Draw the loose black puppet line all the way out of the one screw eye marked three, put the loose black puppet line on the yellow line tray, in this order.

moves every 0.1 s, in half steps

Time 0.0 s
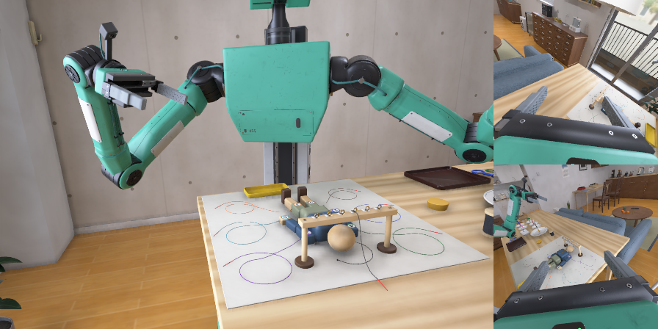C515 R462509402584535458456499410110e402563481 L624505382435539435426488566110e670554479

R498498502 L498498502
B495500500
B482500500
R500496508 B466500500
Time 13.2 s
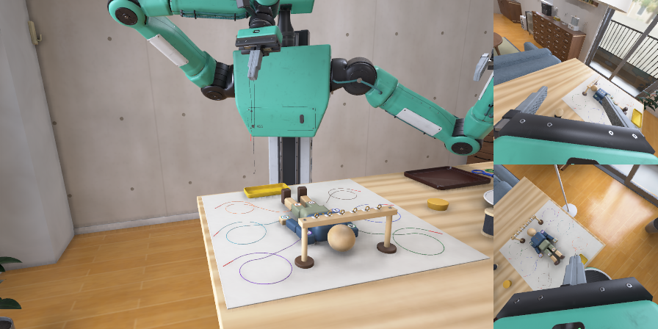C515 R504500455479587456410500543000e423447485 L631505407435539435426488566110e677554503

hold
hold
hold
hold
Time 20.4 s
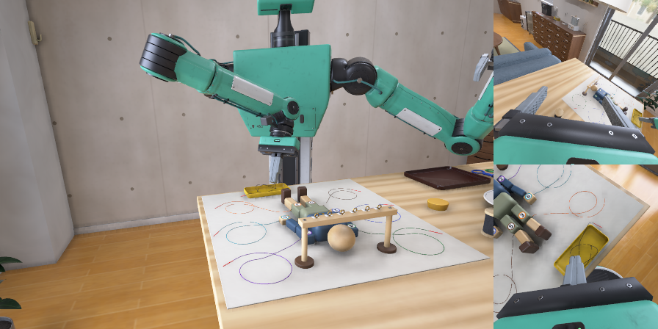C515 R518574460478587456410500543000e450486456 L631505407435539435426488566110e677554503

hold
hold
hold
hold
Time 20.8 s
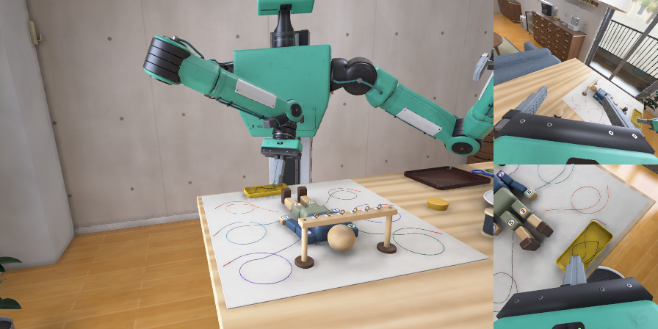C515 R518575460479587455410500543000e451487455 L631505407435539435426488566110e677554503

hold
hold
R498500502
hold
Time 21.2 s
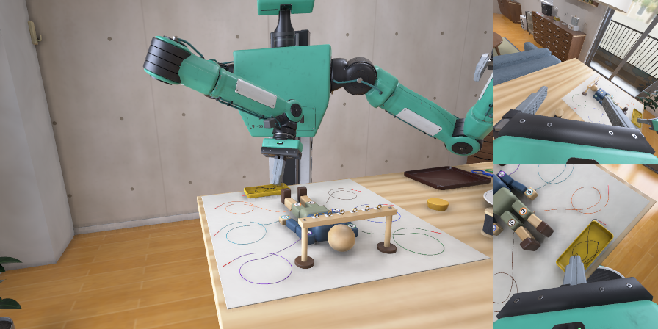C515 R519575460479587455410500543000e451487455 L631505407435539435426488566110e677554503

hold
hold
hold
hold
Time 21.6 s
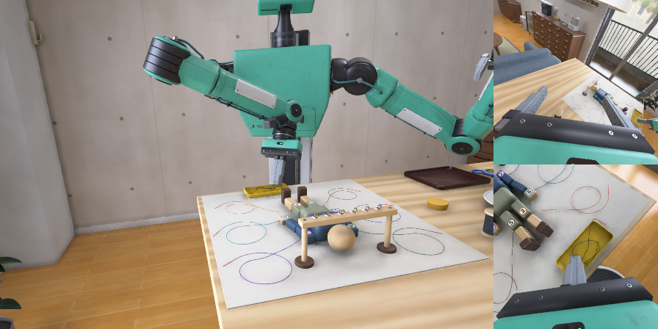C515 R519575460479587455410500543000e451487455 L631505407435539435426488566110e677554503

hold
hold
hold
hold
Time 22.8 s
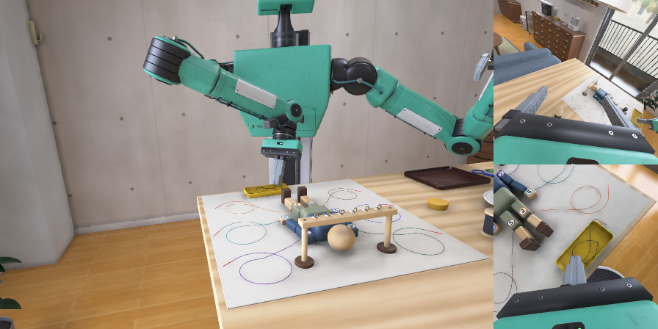C515 R519575460479587455410500543000e451487455 L631505407435539435426488566110e677554503

hold
hold
R498490502
R498478502
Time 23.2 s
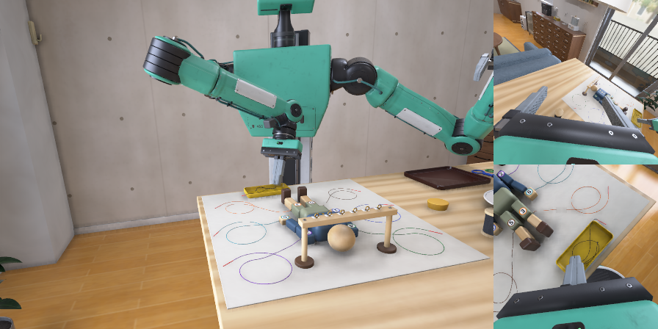C515 R518574460479587455410500543000e451487455 L631505407435539435426488566110e677554503

R496462500
R494448500
R494440500
R492436500e480456515
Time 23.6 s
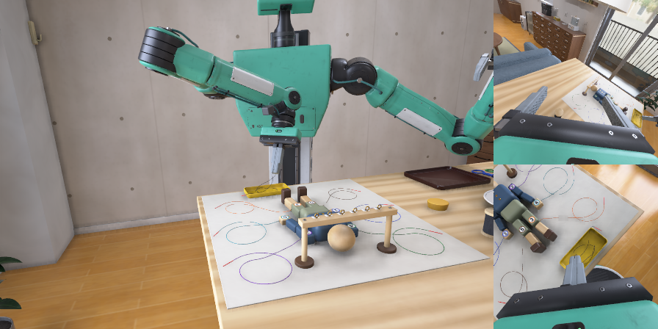C515 R518564460479587455410500543000e448481457 L631505407435539435426488566110e677554503

R492436500e482454516
R494436500e484454518
R494436500
R494434500
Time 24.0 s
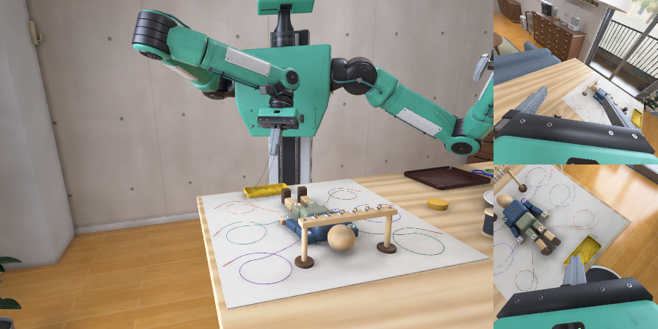C515 R517550460479587455410500543000e444471461 L631505407435539435426488566110e677554503

R492438500500502500500
R494446500
R496458500
R496472502
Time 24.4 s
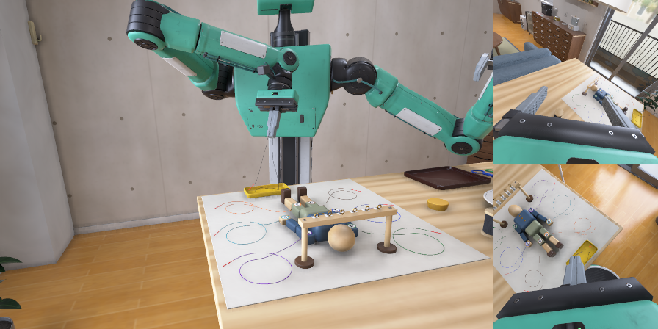C515 R516539459479587456410500544000e440464465 L631505407435539435426488566110e677554503

R498486502
hold
hold
hold
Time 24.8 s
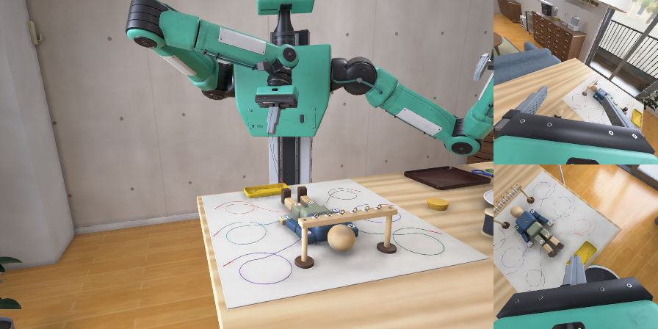C515 R516537459479587456410500544000e440464466 L631505407435539435426488566110e677554503

hold
hold
hold
hold
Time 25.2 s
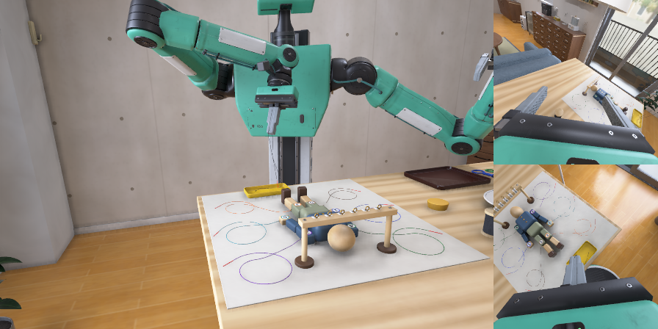C515 R516537459479587456410500544000e440464466 L631505407435539435426488566110e677554503

hold
hold
hold
hold
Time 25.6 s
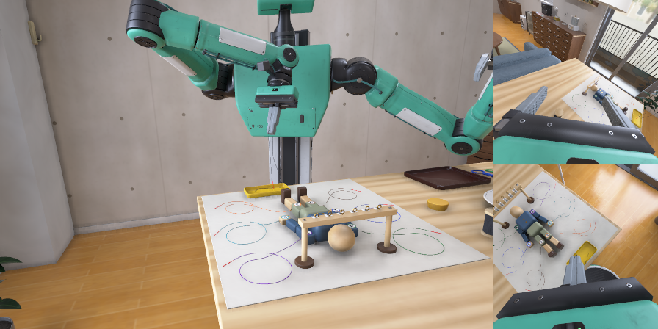C515 R516537459479587456410500544000e440464466 L631505407435539435426488566110e677554503

hold
hold
hold
hold
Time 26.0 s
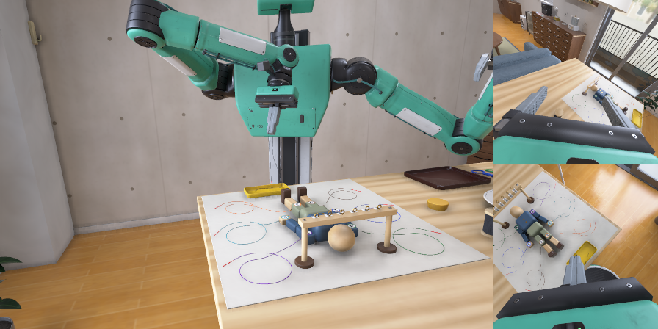C515 R516537459479587456410500544000e440464466 L631505407435539435426488566110e677554503

hold
hold
hold
hold
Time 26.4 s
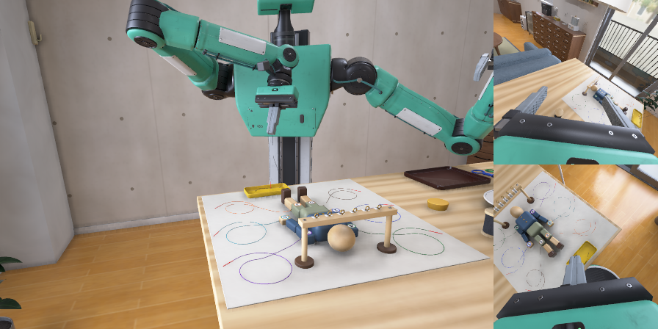C515 R516537459479587456410500544000e440464466 L631505407435539435426488566110e677554503

hold
hold
hold
hold
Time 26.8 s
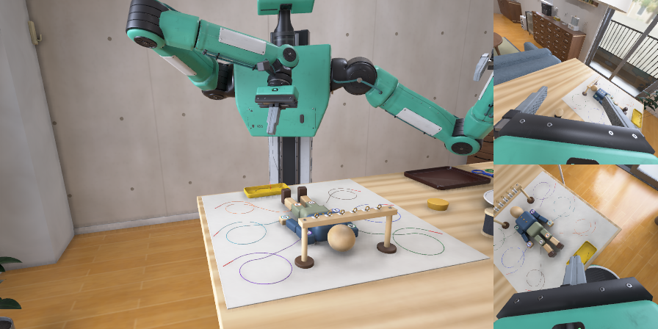C515 R516537459479587456410500544000e440464466 L631505407435539435426488566110e677554503

hold
hold
hold
hold
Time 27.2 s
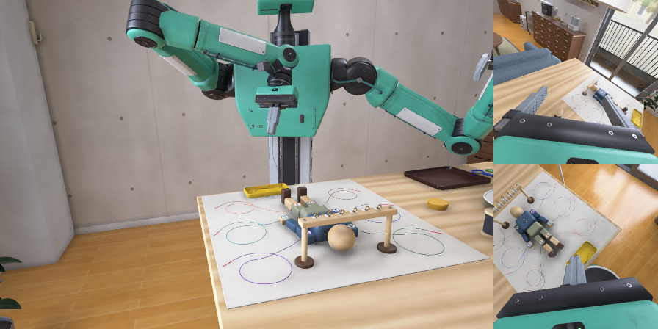C515 R516537459479587456410500544000e440464466 L631505407435539435426488566110e677554503

hold
hold
hold
hold
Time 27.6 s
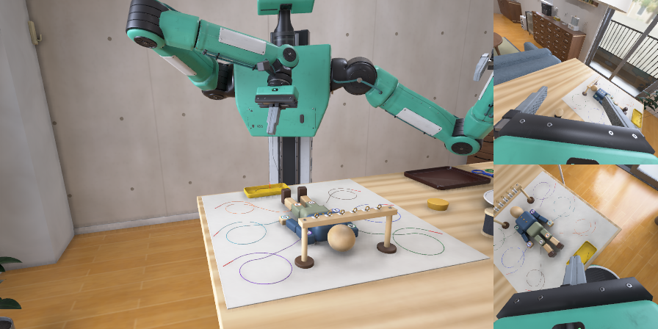C515 R516537459479587456410500544000e440464466 L631505407435539435426488566110e677554503

hold
hold
hold
hold
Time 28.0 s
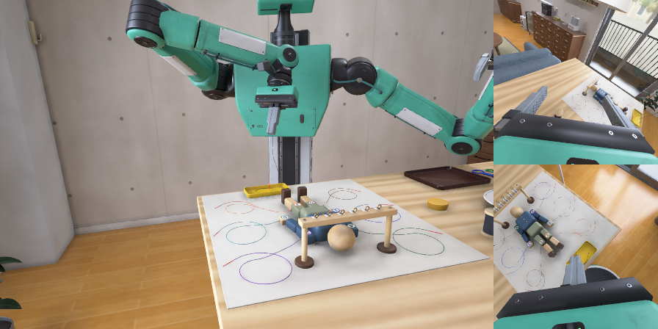C515 R516537459479587456410500544000e440464466 L631505407435539435426488566110e677554503

hold
hold
R482514498
R466532493500498500500
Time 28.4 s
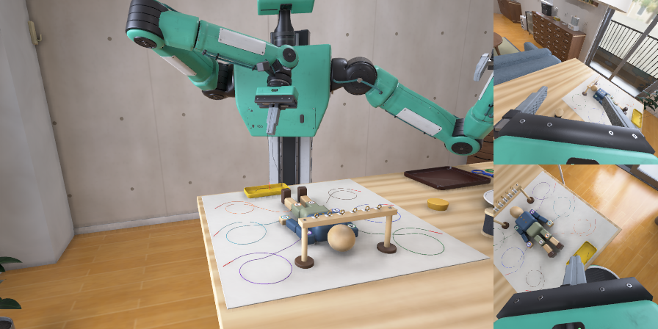C515 R514538459478587456410500544000e438464466 L631505407435539435426488566110e677554503

R458538487
R460538485
R460536483
R460536485e462524511
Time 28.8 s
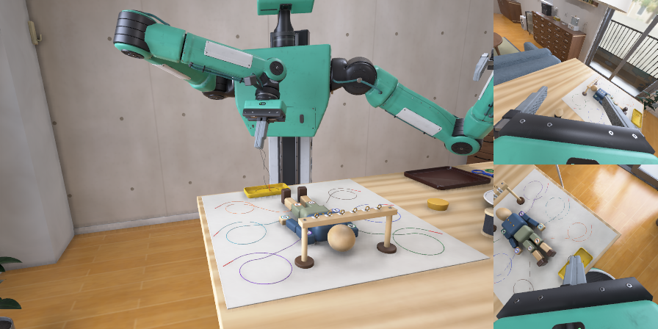C515 R506547455479587456410500543000e429471467 L631505407435539435426488566110e677554503

R462536493e468518511
R468536505
R486538512
R504536518
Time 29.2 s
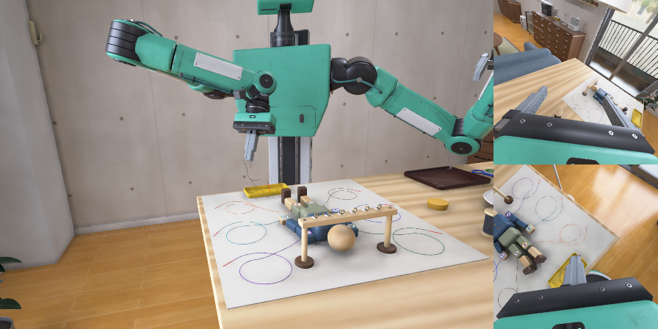C515 R499555455479587456410500543000e424475468 L631505407435539435426488566110e677554503

R521536519
R533536521
R540538517
R540536513e557528471
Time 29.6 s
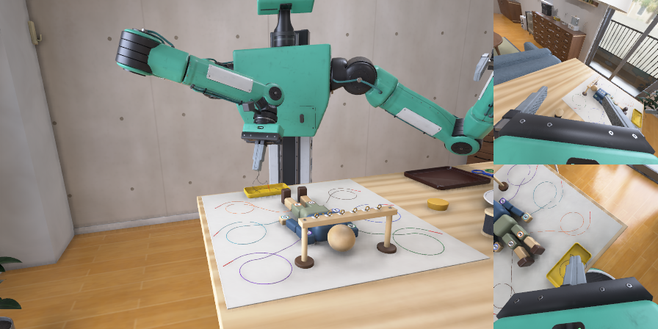C515 R506563458479587456410500543000e433482462 L631505407435539435426488566110e677554503

R538536511e555528475
R536536509e547528477
R536536505
R536534503
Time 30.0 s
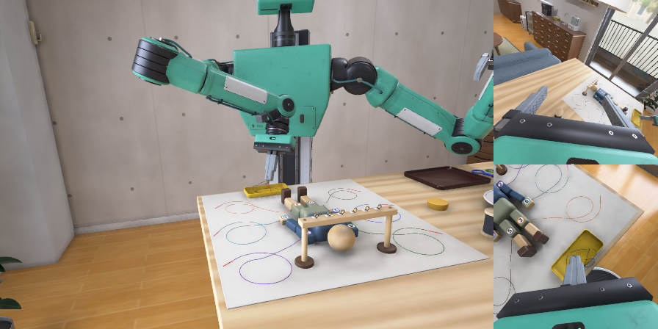C515 R514572460479587456410500543000e445488457 L631505407435539435426488566110e677554503

R522522503
hold
hold
hold
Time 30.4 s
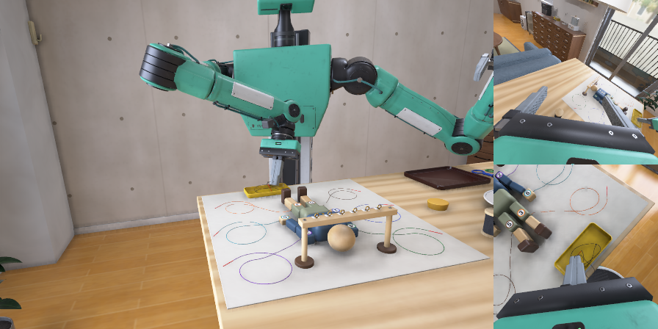C515 R517575460479587456410500543000e448491456 L631505407435539435426488566110e677554503

hold
hold
hold
hold
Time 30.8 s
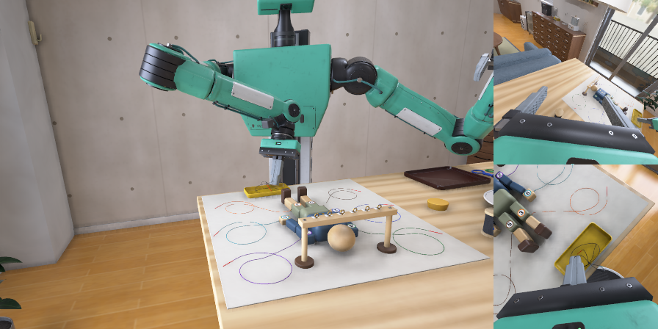C515 R517575460479587456410500543000e448491456 L631505407435539435426488566110e677554503

hold
hold
hold
hold
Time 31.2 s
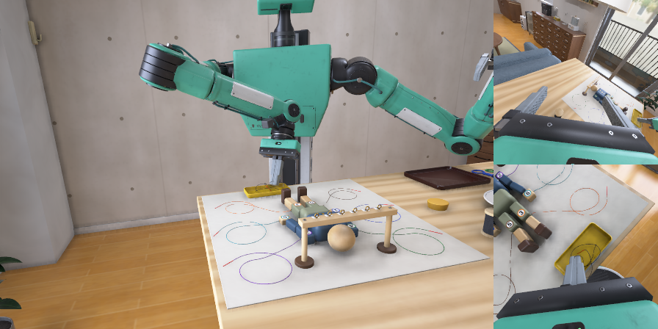C515 R517575460479587456410500543000e448491456 L631505407435539435426488566110e677554503

hold
hold
hold
hold
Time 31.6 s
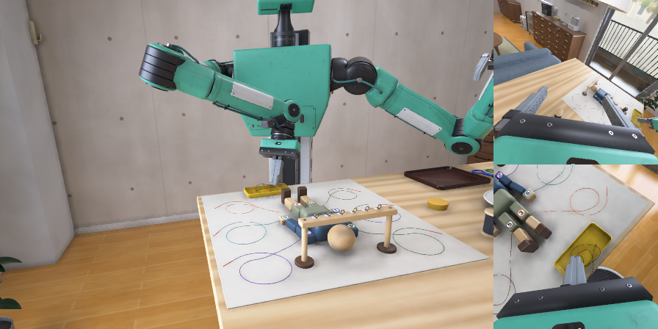C515 R517575460479587456410500543000e448491456 L631505407435539435426488566110e677554503

hold
hold
hold
hold
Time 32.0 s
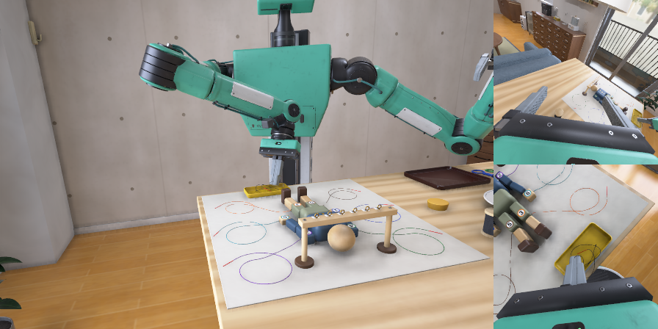C515 R517575460479587456410500543000e448491456 L631505407435539435426488566110e677554503

hold
hold
hold
hold
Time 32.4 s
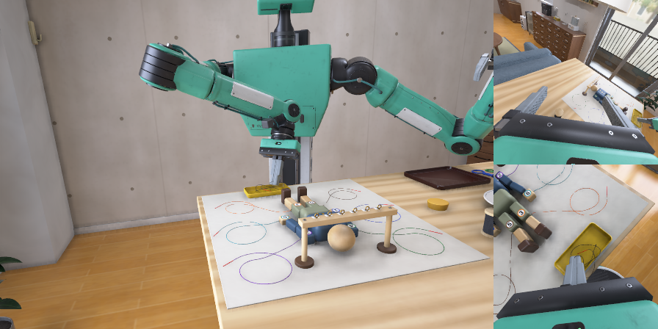C515 R517575460479587456410500543000e448491456 L631505407435539435426488566110e677554503

hold
hold
hold
hold
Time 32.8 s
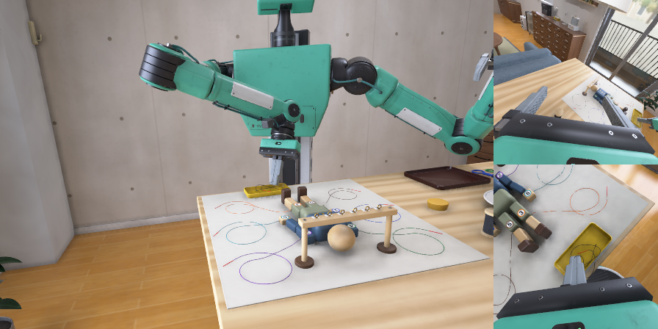C515 R517575460479587456410500543000e448491456 L631505407435539435426488566110e677554503

hold
hold
hold
hold
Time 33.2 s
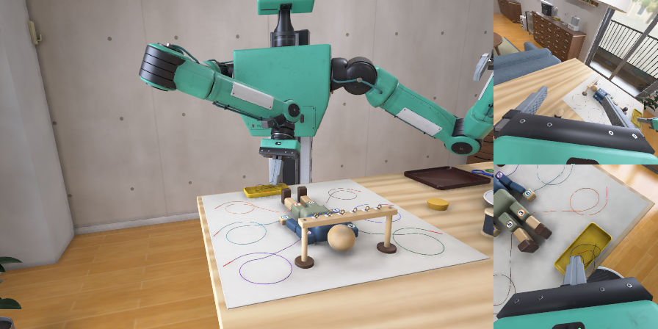C515 R517575460479587456410500543000e448491456 L631505407435539435426488566110e677554503

hold
R498494498
R494490492
R488486486
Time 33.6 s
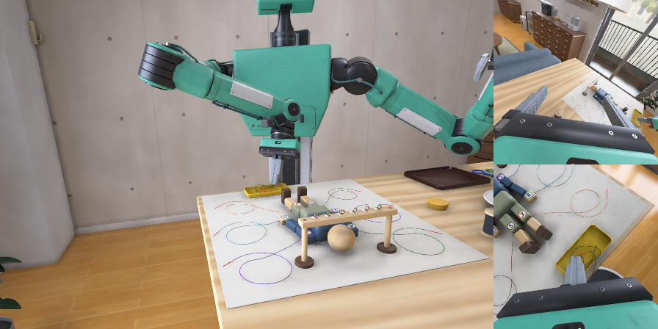C515 R517574459479587456410500543000e447490456 L631505407435539435426488566110e677554503

R482484482500502500500
R476486483
R470492487
R466498493
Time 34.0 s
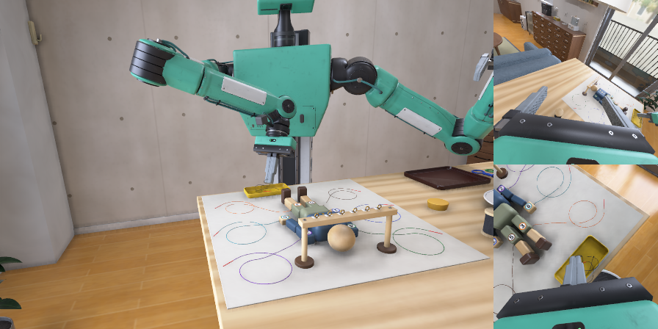C515 R512571455478587456410500544000e441488458 L631505407435539435426488566110e677554503

R468502497
R470506499
R474510503e476498509
R480510505
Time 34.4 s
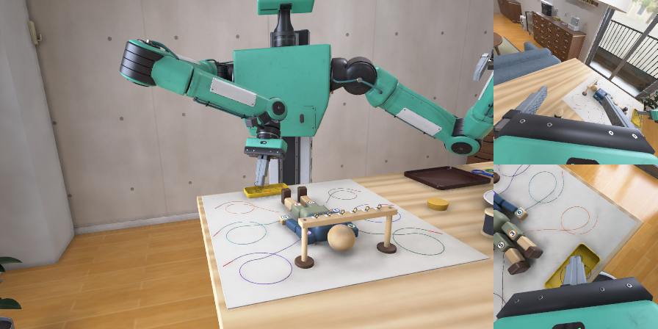C515 R506573454479587456410500544000e434488461 L631505407435539435426488566110e677554503

R488506504500500500500
R494502502
hold
R498498502
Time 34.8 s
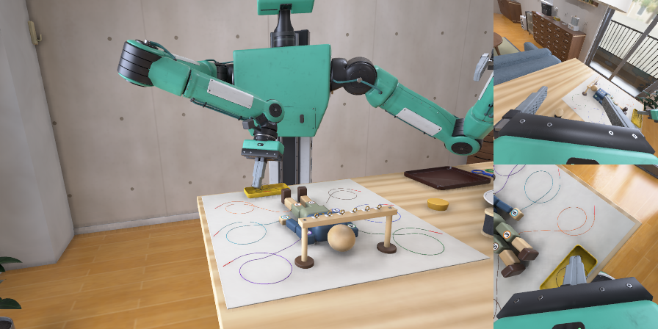C515 R504574454479587456410500544000e433488461 L631505407435539435426488566110e677554503

hold
hold
hold
hold
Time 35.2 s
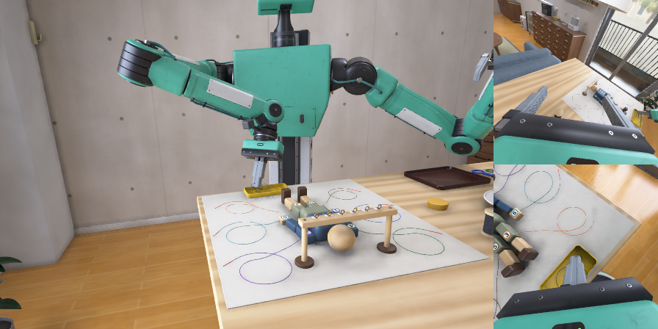C515 R504574454478587456410500544000e433488461 L631505407435539435426488566110e677554503

hold
hold
hold
hold
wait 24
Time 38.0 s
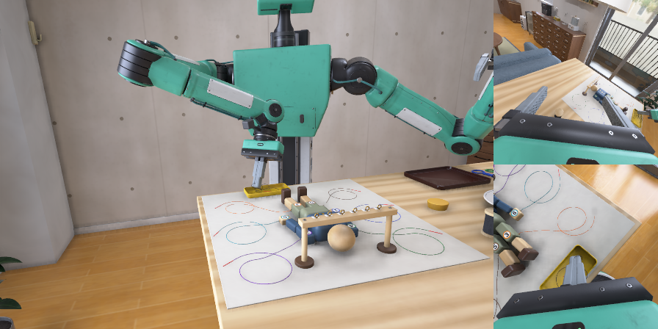C515 R504574454478587456410500544000e433488461 L631505407435539435426488566110e677554503

hold
hold
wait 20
R500498502500500500513
hold
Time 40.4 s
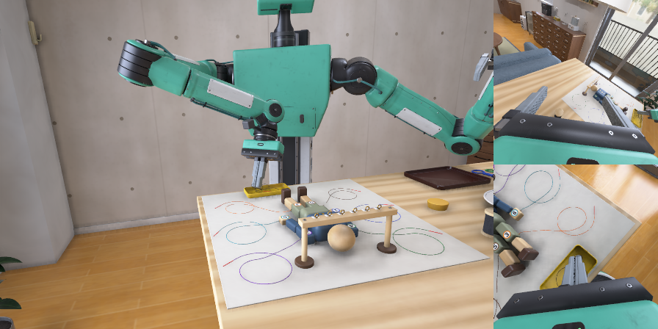C515 R504574454478587456410500544011e433488461 L631505407435539435426488566110e677554503

hold
R498500502
R498496504
R500486506
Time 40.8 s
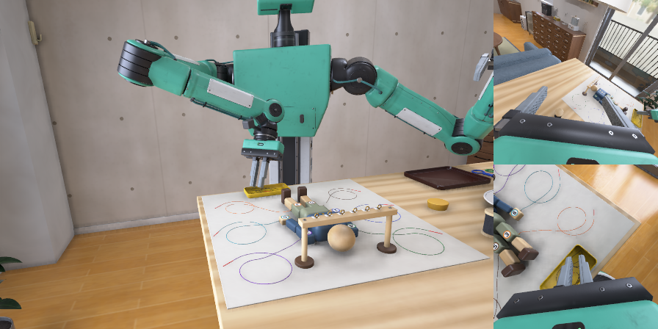C515 R504573455478587456410500544013e433488461 L631505407435539435426488566110e677554503

R502472508500500498512
R504450512
R504432518500500500536e500452510
R507418522e504438514
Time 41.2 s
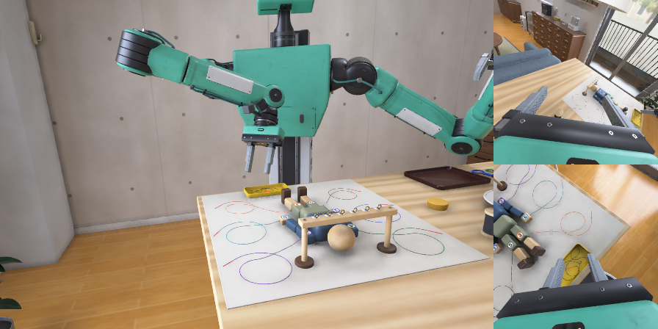C515 R505561457479587456410500544055e432481463 L631505407435539435426488566110e677554503

R509414520500500500524e502444516
R506430518e500458514
R502454512
R500478506
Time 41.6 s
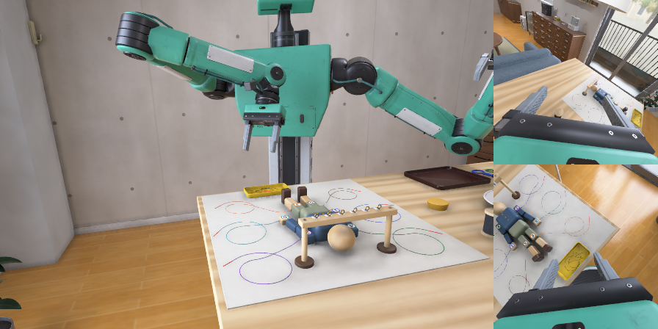C515 R507549460479588456410500544070e432471466 L631505407435539435426488566110e677554503

hold
R500498502
hold
hold
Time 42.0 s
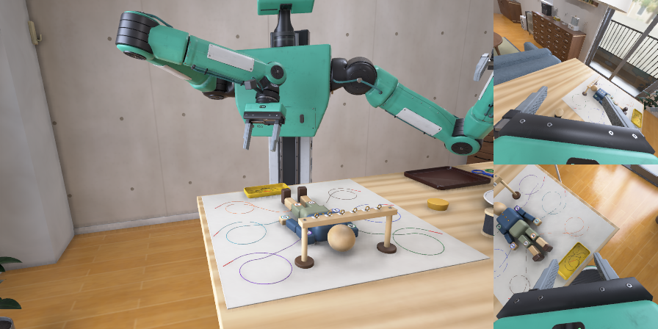C515 R507548460479588457410500544070e432471466 L631505407435539435426488566110e677554503

R498498502
hold
hold
hold
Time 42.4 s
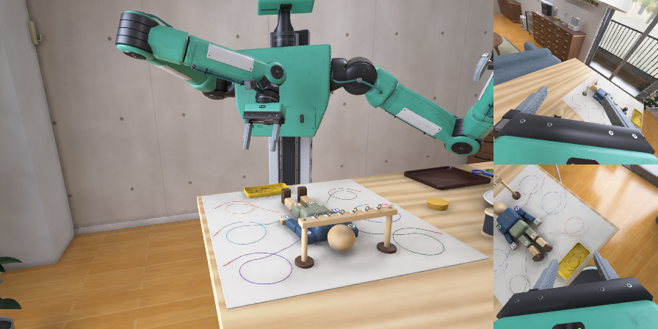C515 R507548460479588457410500544070e432471466 L631505407435539435426488566110e677554503

hold
hold
hold
hold
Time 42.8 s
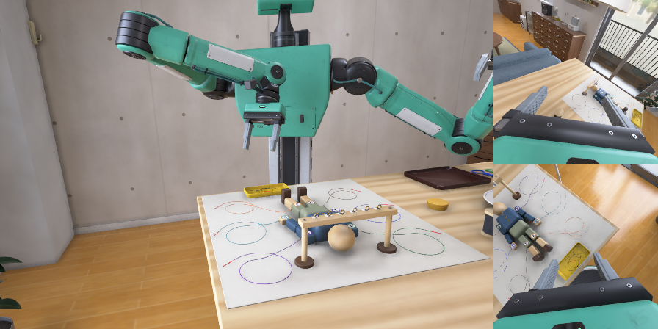C515 R507548460479588456410500544070e432471466 L631505407435539435426488566110e677554503

hold
hold
hold
hold
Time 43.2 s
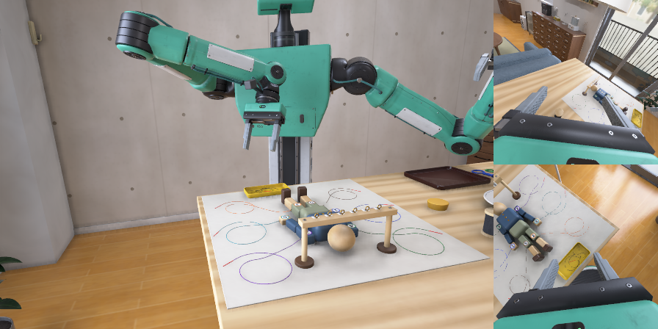C515 R507548460479588456410500544070e432471466 L631505407435539435426488566110e677554503

done
